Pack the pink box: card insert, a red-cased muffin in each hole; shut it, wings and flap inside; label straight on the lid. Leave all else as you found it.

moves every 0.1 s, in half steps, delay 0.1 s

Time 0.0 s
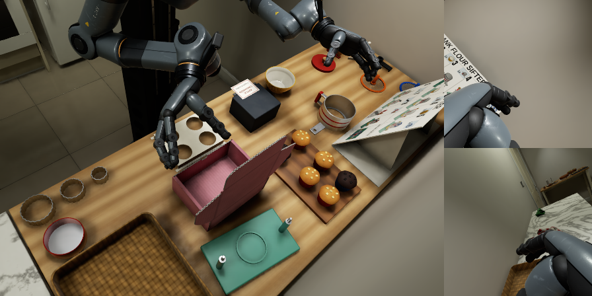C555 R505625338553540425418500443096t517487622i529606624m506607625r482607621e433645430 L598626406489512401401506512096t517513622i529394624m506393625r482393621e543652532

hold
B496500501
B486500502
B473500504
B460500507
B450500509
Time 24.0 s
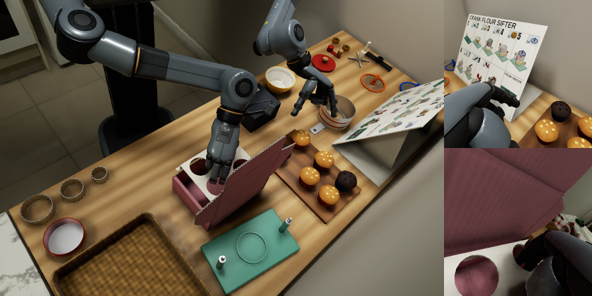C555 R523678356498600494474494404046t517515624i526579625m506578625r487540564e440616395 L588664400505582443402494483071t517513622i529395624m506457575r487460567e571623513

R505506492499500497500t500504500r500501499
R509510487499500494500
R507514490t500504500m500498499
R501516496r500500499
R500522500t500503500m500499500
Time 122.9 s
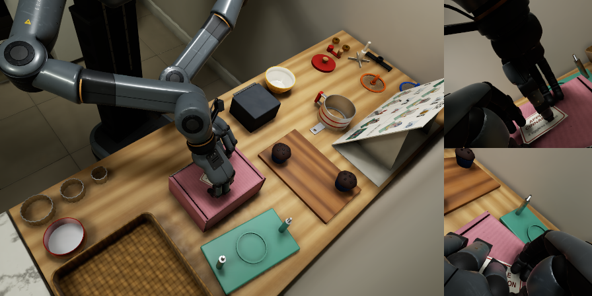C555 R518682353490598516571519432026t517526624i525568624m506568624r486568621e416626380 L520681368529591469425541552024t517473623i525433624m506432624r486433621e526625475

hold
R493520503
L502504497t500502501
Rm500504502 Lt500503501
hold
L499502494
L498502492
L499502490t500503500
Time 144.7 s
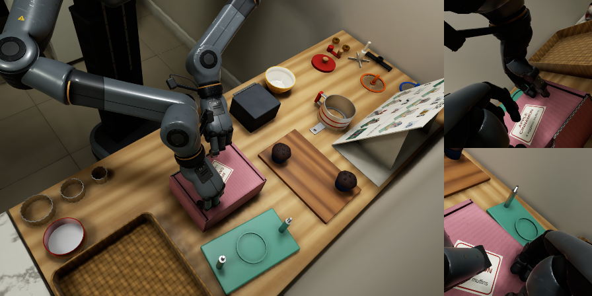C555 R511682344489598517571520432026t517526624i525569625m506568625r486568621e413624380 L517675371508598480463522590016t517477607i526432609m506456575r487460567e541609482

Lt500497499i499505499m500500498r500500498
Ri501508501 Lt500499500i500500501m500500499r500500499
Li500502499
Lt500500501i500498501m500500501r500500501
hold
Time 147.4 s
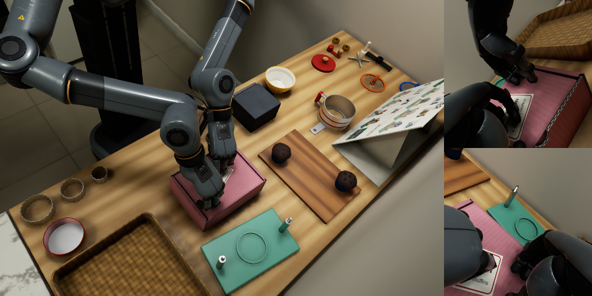C555 R511682344489598516570519432028t517526624i526570625m506570625r486568621e413624380 L520687366501600496471504596013t518474607i526434608m506456575r487460567e531611474

Ri500503501 L508518484i500498501
Rm500506503 L507518486
Ri500502501m500505503 L506520487i500498501
L507520490
Ri500502500m500505502
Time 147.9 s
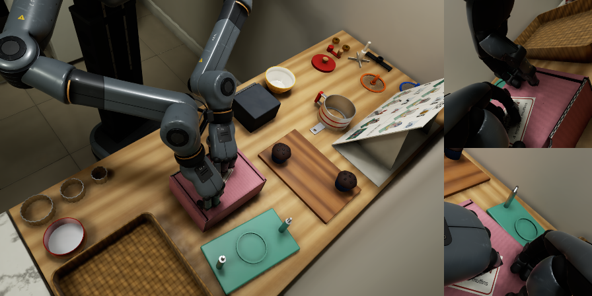C555 R511682344489598516571519432027t517526624i526569625m506569625r486568621e413624380 L520687364501600496471504596013t517474607i526433609m506456575r487460567e529612473

Ri500502500m500505502
Lt500501502
Ri500501500m500505502
L505518492498500499500t500501503
Rm500504502 L507516490
L507512490497500498500i500499501
Ri500501500 L505506492496498499500t501499502i500501500
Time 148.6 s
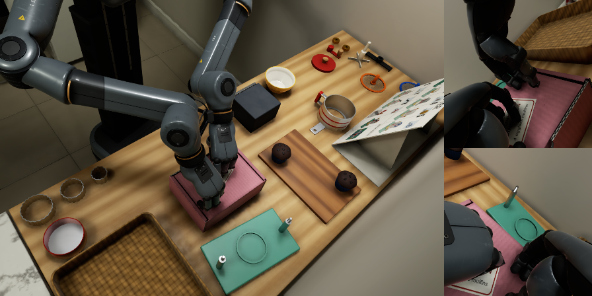C555 R512682344489598516571519432027t517526624i526569625m506569625r486568621e414624380 L521687363501600495472506596015t517476608i526432609m506456575r487460567e529612473

Ri500501500 L506502494496498499500
Ri500501500 L505498496496500499500
L504496498495500497500
Ri500502501 L501494498494500498500t500499499
Rm500507503 L501492498496500499500
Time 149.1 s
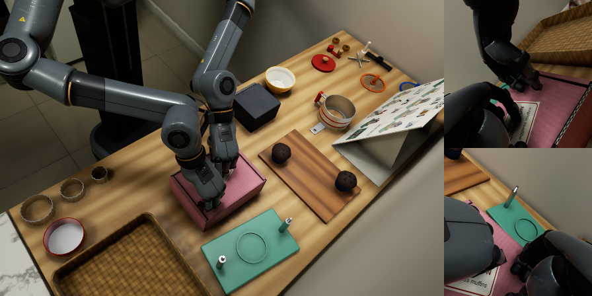C555 R512682343489598517571519432025t517526624i525567624m506567624r486568621e414624379 L521686362503599490471510595014t518475610i526433609m506456575r487460567e532612475

L501492498496500499500t499500498
Rm500507503
hold
Rm500508503
Ri500503501
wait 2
Rm500509502 L501502498
L501500498
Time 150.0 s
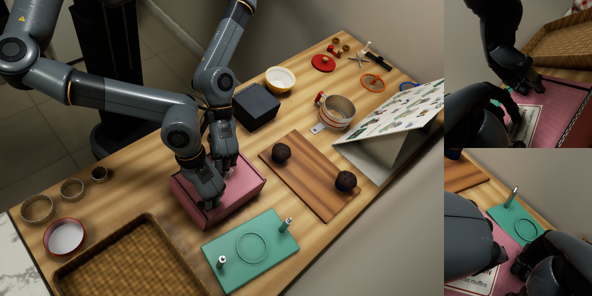C555 R512682344489598517571519432025t517526624i525568625m506567625r486568621e413624380 L521684362503599487471513595013t517474607i526433609m506456575r487460567e533611475

hold
hold
hold
Ri500503501 L522496495509500501500t500503500i500497499
L543492492515500503500
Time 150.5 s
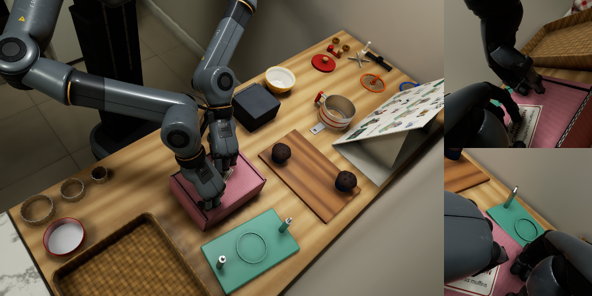C555 R512682344489598517571519432026t517526624i525568625m506568624r486568621e413624380 L523683363503599490471511595014t517475607i526432609m506456575r487460567e533610475

L547496490516500505500e480480482
L539508492512500503500i500499500
Ri500504500m500507503 L526514493508500503500
L513518494
L508518496
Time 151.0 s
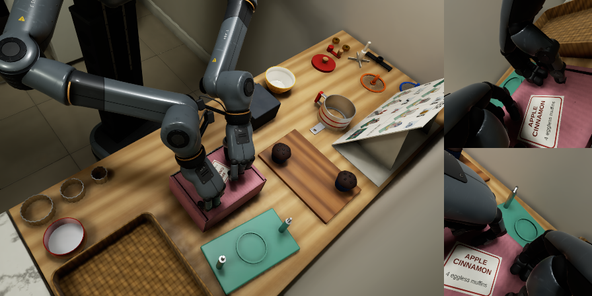C555 R512682344489598517571519432026t517526624i525568625m506569624r486568621e413624380 L531684362500600499471501596017t517477607i526430609m506456575r487460567e528610472

L502518497
hold
L502506497
Ri500503501
hold
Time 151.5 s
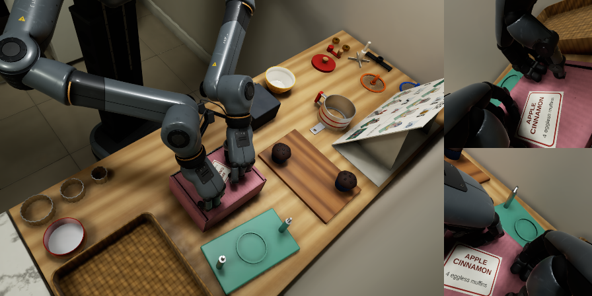C555 R512682344489598517571519432026t517526624i525568625m506568624r486568621e414624380 L531687362500600499471501596017t517477607i526430609m506456575r487460567e527611472

hold
L505506496
Rm500507503 L508508496
L505512496
L504514498
Ri500502501 Li500499501
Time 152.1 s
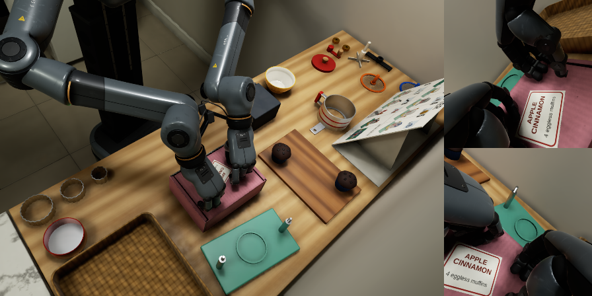C555 R512682344489598516571519432027t517526624i526569625m506569625r486568621e414624380 L532687361500600498471502596017t517477607i526430608m506456575r487460567e526612471

Rm500506503
L502514497t500501501i500499502
hold
Ri500501500m500505502
Lt501498501i500501502
L503514499503500499500t500496500i499504501
Ri500501500
Rm500505502 Lt500496500i500504500
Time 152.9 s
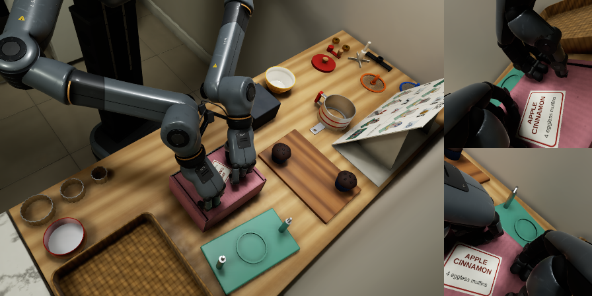C555 R512682344489598516571519432026t517526624i525568625m506568625r486568621e414624380 L532687361500600499471501596014t517475607i526434608m506456575r487460567e526612471

Ri500501500 Li500504501
Lt500497501
Li500504501
Ri500501500 L501514498t500497501i500504501
Rm500505502 Lt500497501i500504501
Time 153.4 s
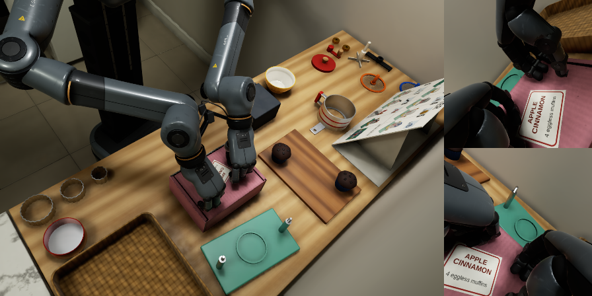C555 R512682344489598516571519432026t517526624i525568625m506569625r486568621e414624380 L532687361500600499471501596008t517472607i525438608m506456575r487460567e526612471

Lt500497500i500504500
Lt500497500i500504500
Lt500497500i500504500
Ri500501500 Lt500497501i500504501
Lt500502501i500503501
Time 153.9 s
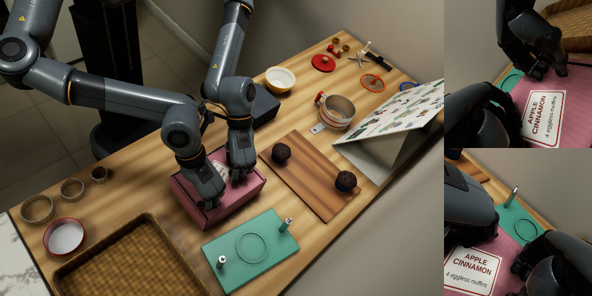C555 R512682344489598516571519432026t517526624i525569624m506569624r486568621e414624380 L532687361500600499471501596001t517468607i525445608m506456575r487460567e526612471

Li500503501
Rm500504502 Li500504501
Rm500504503
Ri500500501 Lt500498500i500500501
Rm500505503 Lt501493498i500503498m500500497r500500498
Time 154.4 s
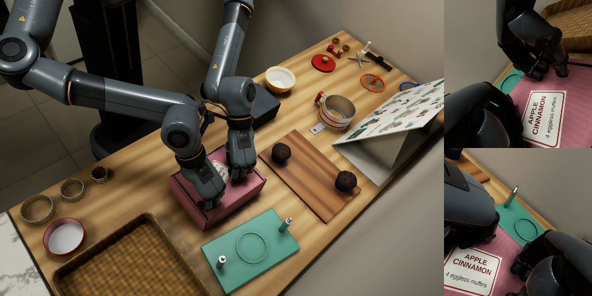C555 R512682344489598516571519432026t517526624i525568625m506568625r486568621e414624380 L532687361500600499471501596000t517469607i524449608m506456575r487460567e526612471

Lt501488497i499506496r500500497
Ri500501500 Lt501489497i499507496m500500497
Lt501489497i499505497m500500497r500500497
Li500504498m500500497r500500497
Rm500504502 Lm500500497r500500497
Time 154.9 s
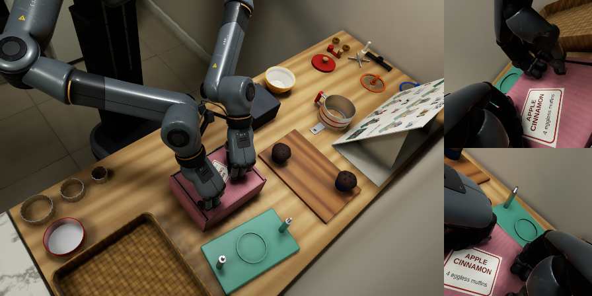C555 R512682344489598516571519432027t517526624i525569625m506569625r486568621e414624380 L532688362500600499471501596000t517465605i524453605m506456570r487460562e526612471

Lt502490498i500505498m500500497r500500497
Ri500499500 Lt502489497i500506497m500500497r500500497
R503506495500500500500 L503504495m500500497
Rm500503502 Lt502488497i500506496m500500497r500499498
Rm500503501 L502506494i499507496
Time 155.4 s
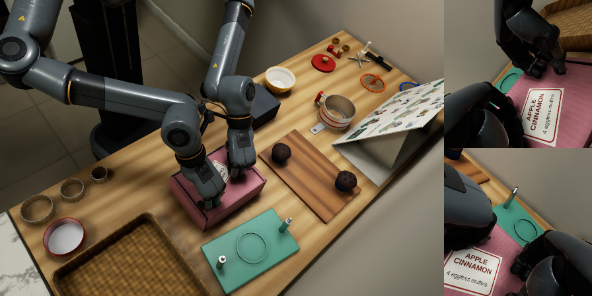C555 R512682343489598515571518432026t517526624i525568625m506568625r486568621e413624379 L532687361500600499471501596000t516463606i524453607m506456565r487459558e527612471

R498506499 Li499508495m500499498r500499499
Lt503489496r500499499
Lr500499499
L498504499r500499499
Rm500502500 L498498499
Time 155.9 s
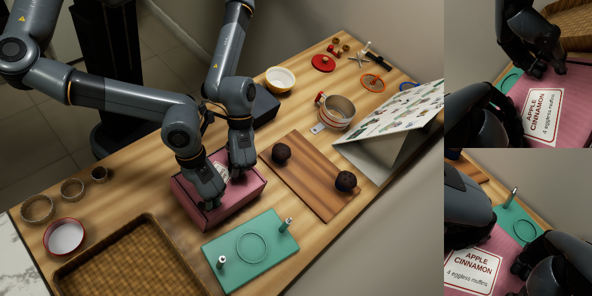C555 R512682343489598516571518432026t517526624i525568625m506569625r486568621e413624379 L532687361500600499471501596000t516462606i524453607m506455564r487458557e527612471

Rm500502500 L499494497t503493497i500505496m500500501r500500501
L499492497t502502500i501493500m500501505r500501505
R497510501502502501500m500502501 Lt501511501i501483501m500501509r500500507
R497516501503504502500i500501500 L500498500t501513502i502482501m500499507r500502508
R496522502505506503500 L503498495496512499500t500511502i501487501m500500506r500501506
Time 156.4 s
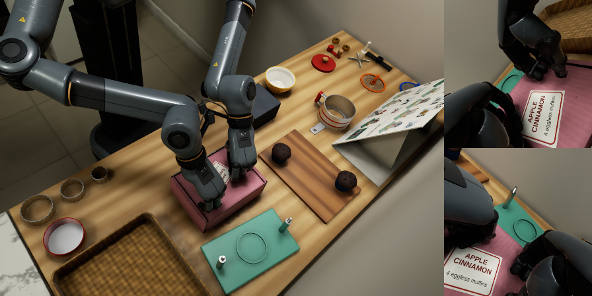C555 R512682343490598516570519431025t517526624i525567625m506568624r486568621e414624380 L532686361500600499471501596006t517469607i525439608m506456571r487459563e527611472

R495530504505506503500 L508498491491526499500t500505500m500500504
R493532503505506503500 L510506492491524499500r500500501
Ri500503501 L506518494
Ri500504501 L502524494
Ri500505501m500504503 L499524494
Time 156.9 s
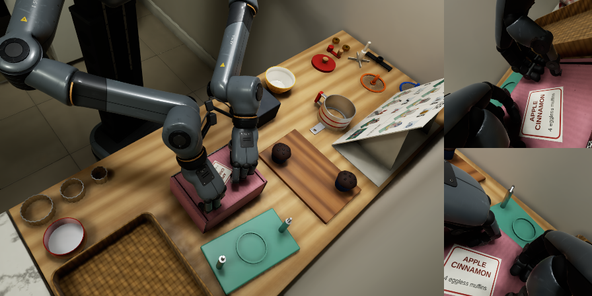C555 R512682343491598517568519429024t517526624i525566624m506567623r486568621e414625380 L534687360501600494485506599013t517474606i526433609m506456575r487459567e528614472

R493530503i500505501m500504503 L499522497
Ri500505501 L501522496t500501502
hold
Ri500506501m500504503 Lt500502503i500500501
hold
Ri501506502m500504504 L500522493498500499500
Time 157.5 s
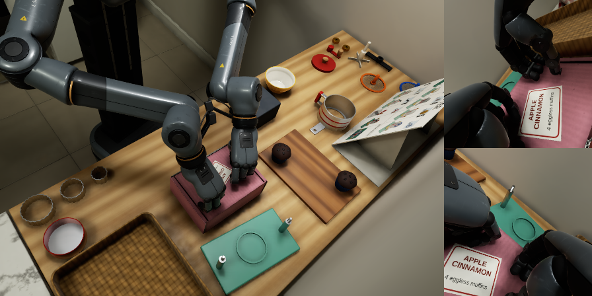C555 R512682343491598517568519429025t517526624i525567624m506568624r486568621e414625380 L533687361501600494485506599013t517473606i526433609m506456575r487459567e527614472

L498522489496500499500t500502503
L495522485496500499500i500499501
Ri501506501 L494522484496500499500t501502503
L495522482t502502503i500500499
L495524482i500500499
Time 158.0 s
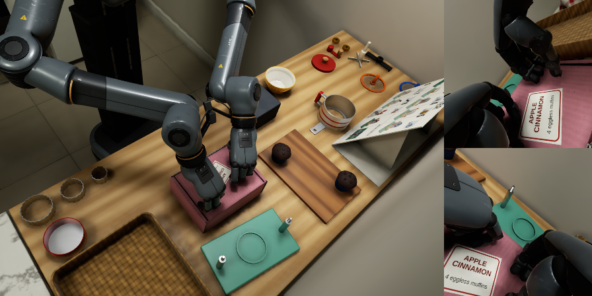C555 R512682343490598516568518429026t517526624i525568625m506568625r486568621e414625380 L533687359502600490486510598014t516475607i526433609m506456575r487459567e527615472

L492524483
L492524483t503501503
Lt503500503
hold
Lt504499502
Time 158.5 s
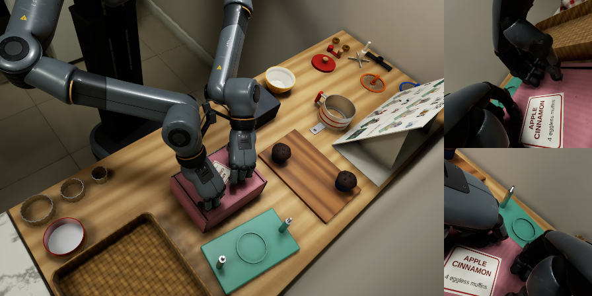C555 R512682343490598516568518429026t517526624i525568625m506568625r486568621e414625380 L532687358502600491486510598016t516477608i526433609m506456575r487459567e525615471

L495526490
Lt505498502
L493526488
L491526485t505497502
L489526483
Rm500503502 L488526482t505495501
Ri500504500 L487526480
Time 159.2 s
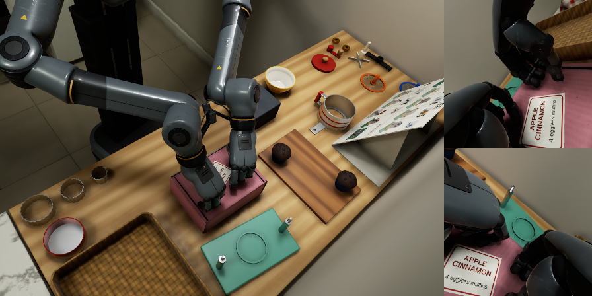C555 R512682343490598516568518429026t517526624i525569625m506569625r486568621e414625380 L533686358502600491486509598017t516478608i526433609m506456575r487459567e523616470

L485526478t506493500
hold
L486526481t506491500
Ri500502501m500502502 Lt507491499
L487526484t507490499
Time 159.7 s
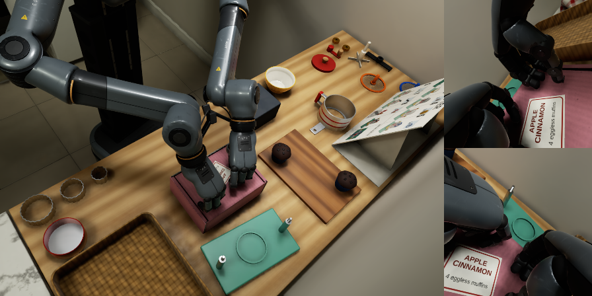C555 R512682343490598516568518429027t517526624i526570625m506569625r486568621e414625380 L532686357502600491485509599018t516478608i526433609m506456575r487459567e521616469

Lt507489498
R496534502 L485526483
R498534503i500501501 L483526482
R499536504m500501502 L480524480
R500538507 L478524476
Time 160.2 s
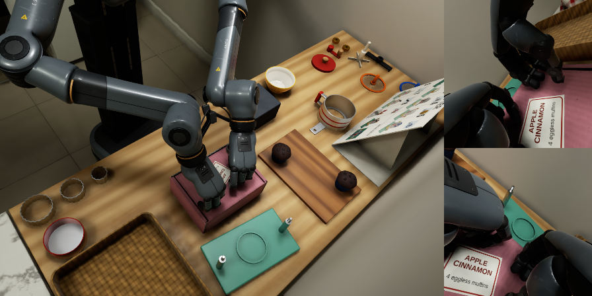C555 R512682343490598516567518428025t517526624i525568625m506567625r486568621e414625380 L532687356502600491486509599016t516477607i526433609m506456575r487459567e520617469

R502538508i500501500 L476524475
R502538508 L480524480t507490499
Rm500505502
L484524485
R503536507i500504501m500506502
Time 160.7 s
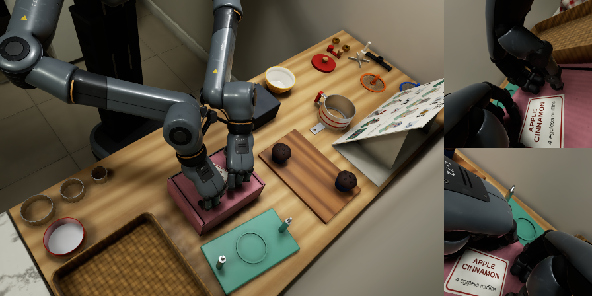C555 R513682344490598516567518428024t517526624i525566624m506565624r486568621e414625380 L531687355502600491486509599016t516476607i526433609m506456575r487459567e516618468

R501536506508498503500i500505501m500507502
Lt508491499
R499534502i501506502m500508503 L487522487
R497532498m500508503 L489518488
R495532497i501507502m500509503 L489514491
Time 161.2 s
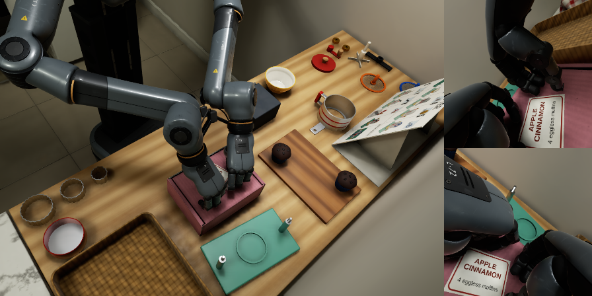C555 R513682344491598517568519429024t517526624i525566624m506566624r486568621e414625380 L531687355502600491486509599015t517476607i526433609m506456575r487459567e518617468

R494530494 L491510492t507491499
R493530493i501508502m500510503 L491506492
Ri501509502 L490504489
Ri501509502m500510503 L494500491t503496499
Ri501509502m500510504 L496498492t502497499
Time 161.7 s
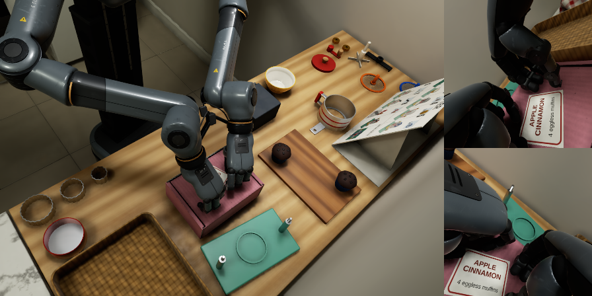C555 R512682343491598517568519429024t517526624i525566624m506567624r486568621e414625380 L531687355502600491486510599010t521471608i526433609m506456575r487459567e521616469

R498530506i501510502 L496496492t502498498e502488501
L496494492t501499498
Ri501510502m500510504 Lt501499498
L497496493499498502500t501499498
Ri501511502 L499496494t501499498
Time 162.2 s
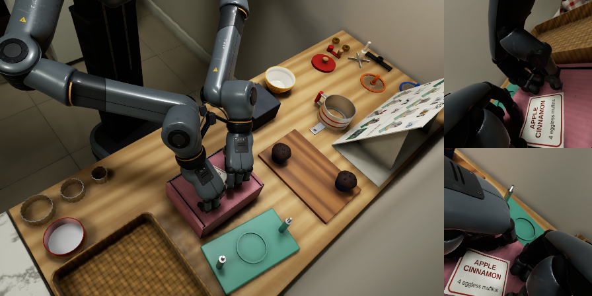C555 R512682343490598517568519429025t517526624i525567624m506567624r486568621e414625380 L530685355502599490485511598012t519473608i526433609m506456575r487459567e522615469

Rm500511504 Lt501500498
Ri501511502 Lt500500498
hold
Ri501512502 Lt500500499
R499520504 L501504496502498501500
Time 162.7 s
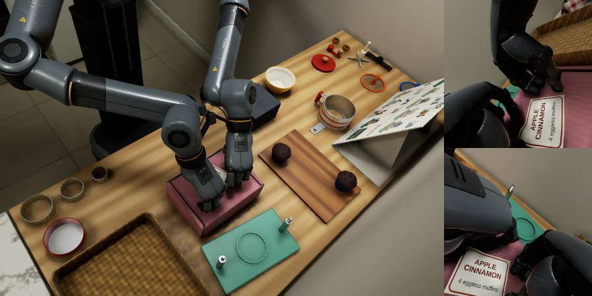C555 R512682343490598517568519429025t517526624i525567625m506568624r486568621e414625380 L530685355502599489485511598012t518473607i526433609m506456575r487459567e522614469

R499502504 L503506495502496501500
R497490505505494503500i501511501 L503508495
R491482503503488502500 L502506497t500501500
R480484506502480501500i500494499m500505502 L498502499
R469492511501472498500i499490499m500494498
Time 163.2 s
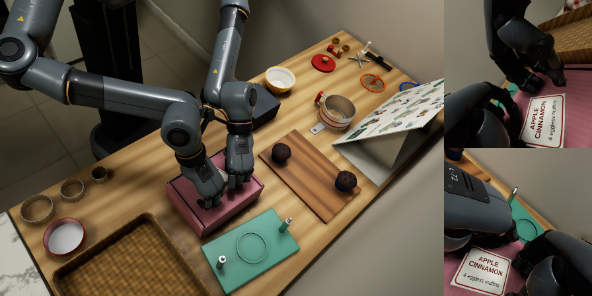C555 R509679344486597518575522438035t517526623i526575626m506579629r486568621e412622379 L530686354501599490483510598014t518474607i526433609m506456575r487459567e522615469

R466498511501468498500m500491497
R466500511500466500500 Lt499500501
R469502511500466500500i500498499m500495498
R469502511500466500500
R467502510500466500500
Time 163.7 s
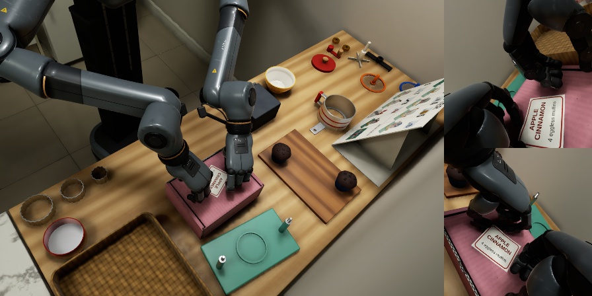C555 R500679347482598512591521465026t517526624i525568624m506568625r486568621e403618380 L530686354501599490483510598014t517475608i526433609m506456575r487459567e522615469

R468504512500466500500
R477510509500476500500
R488520504502490501500e494496501
R497524501
R502524501
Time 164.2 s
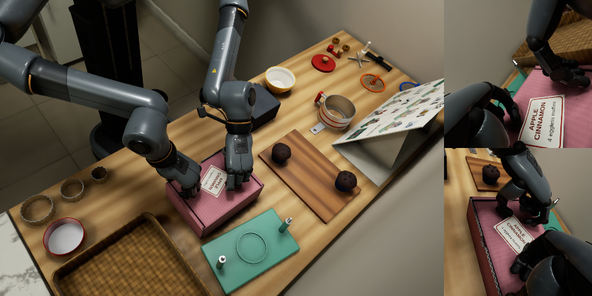C555 R495682348481598510595521478025t517526624i525568624m506567624r486567621e400616380 L530686354501599490483510598014t517474608i526433609m506456575r487459567e522615469

R502520501500500500500r500501500
Rm500503501r500503501 Lt500501500
R497518501r500504501
Ri500503501
Rm500505502r500505501
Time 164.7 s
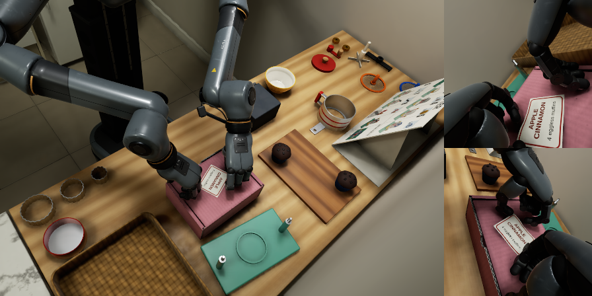C555 R496683348482598509596520478023t517526624i525566624m506565623r486565620e400617380 L530686354502599490483510598013t517474607i526433609m506456575r487459567e521615469

Ri500504502r499506502
Rm500506502
Ri500505502m500506502r499506502 Lt501502500
R497520501m500506502r499506502
R497524501i501506501m500506502r499506502 L499500497t501503501
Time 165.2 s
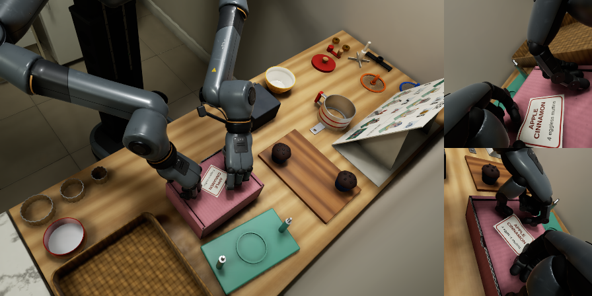C555 R496682348482598509596520478024t517526624i525566625m506567624r486567621e400617380 L530685354502599490483510598013t517474607i526433609m506456575r487459567e521615469

Rr499507502 L498496496
Ri501507501 L497496493
R497524501m500507503 L497496493
Ri501508502r499508502 L494496494t500502501
L497496493
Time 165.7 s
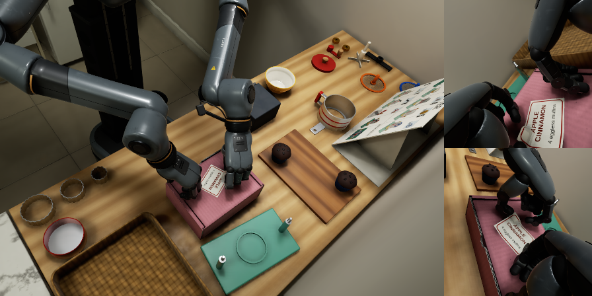C555 R496683348482598508596519478024t517526624i525566624m506567624r486567621e399617381 L529684354502599490483510598015t518476608i526433609m506456575r487459567e522614469

Ri501508502m500507503 L498498492
Rm500507503 L498498492
Ri501509501r499507501 L497496491t500500499
L498496492t500499499
L497498493
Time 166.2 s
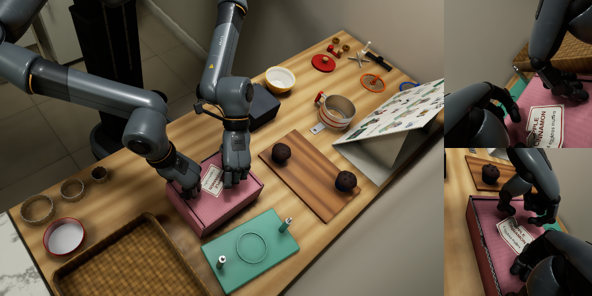C555 R496682348482598508596519478025t517526623i525567625m506568624r485569621e399617381 L527681353502599490483510598015t517476608i526433609m506456575r487459567e521613468

Rm500508503 L499498494t500498499
Ri501509502r500499500 L500498493
L502498494
Rr500498500
Rm500509503r500497500
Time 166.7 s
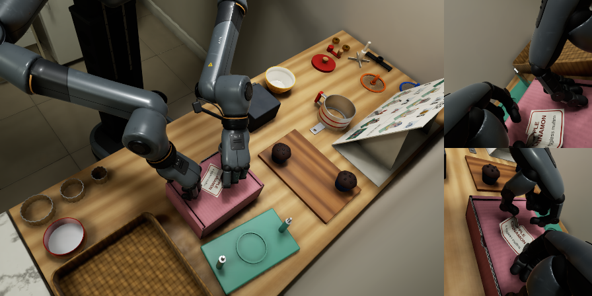C555 R496682348482598509596519478025t517526623i525567625m506567624r485571621e399617381 L527680353502599490483510598014t517474607i526433609m506456575r487459567e521612468

Ri501510501
Rr500498500
hold
Ri501511502m500510504
L503506495
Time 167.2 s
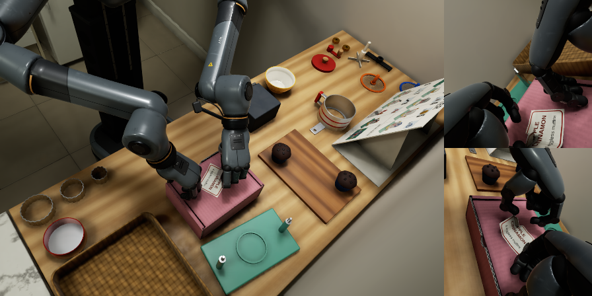C555 R496683348482598509596519478025t517526623i525567624m506567624r485569621e399617381 L527680353502599490483510598014t517474607i526433609m506456575r487459567e521612468

hold
hold
Rm500510504
L503504495
Ri501511502
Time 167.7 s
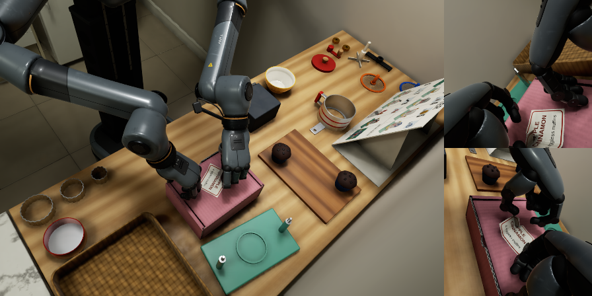C555 R496682348482598509596519478025t517526624i525568624m506567624r485569621e399617381 L527680353502599490483510598014t517474607i526433609m506456575r487459567e521612468

Rm500511504 L503500495
L503498495
L504496493t501500500
L503496492
L502496494
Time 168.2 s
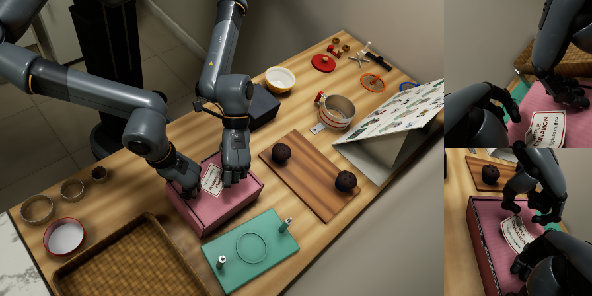C555 R496682348482598509596519478025t517526624i525568625m506568624r485569621e399617381 L527678352502599490483510598013t518474607i526433609m506456575r487459567e521612468

L502496494t500501500
L503496492
Rr500499499 L502498494
Rm500511504
Lt499500501
